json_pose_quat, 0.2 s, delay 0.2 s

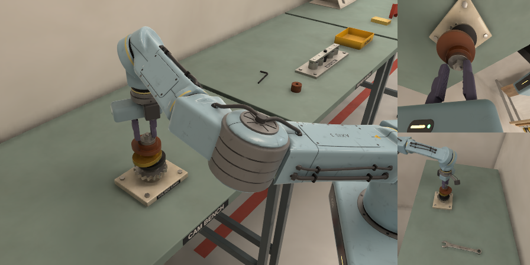R 620 -32 147, -1 -1 -100, -87 -50 1, 26. Camera 394 638 639, 14 -80 -58, -99 -17 0
{"arm": {"position": [0.620, -0.032, 0.147], "rotation": [0.005, 0.865, -0.502, -0.002], "gripper": 0.026}}

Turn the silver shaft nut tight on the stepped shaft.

{"arm": {"position": [0.620, -0.035, 0.146], "rotation": [0.004, 0.920, -0.392, -0.002]}}
